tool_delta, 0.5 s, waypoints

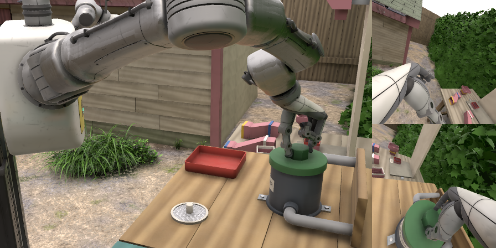R 259 388 883, 0 100 0, 92 0 40, 29, tips 13 19 134, 16 80 135, 7 49 68, -11 46 60. L -169 246 1625, 75 57 -32, -34 -8 -94, 104, tips 9 10 133, 25 -112 135, 7 -113 135, -11 -113 131. Base. Camera 535, 0 35 94, 100 1 0

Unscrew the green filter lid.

R501501501500500607509t499495500i500507500m500499507r500498507 L500499500500500500500 B500500499
